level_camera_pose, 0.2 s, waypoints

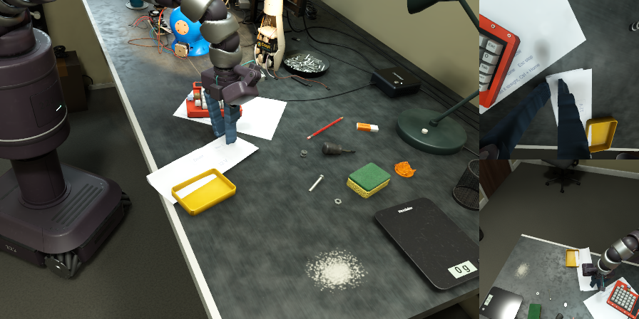R 31 700 912, 11 99 -8, 74 -13 -66, 21. Camera 713, 5 65 76, 100 -8 0
R508675478511599492574487434021

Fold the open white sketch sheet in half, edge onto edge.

R507675479514598488574481435017
